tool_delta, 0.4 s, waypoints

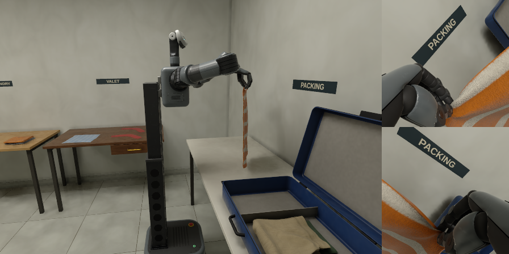R 346 97 1410, 17 98 -5, 96 -18 -22, 0, tips 18 43 122, 25 59 125, 6 58 125, -13 50 121. L 423 101 1687, 17 99 -4, -93 17 33, 0, tips 18 -46 120, 25 -59 125, 6 -59 125, -13 -52 121. Base. Camera 723, 0 25 97, 100 2 0

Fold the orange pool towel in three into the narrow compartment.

R536456473497498506500t504530484i498477489m500487494r500500500 L471532477502502506500t503475486i498521490m500513494r500500500 B500500500
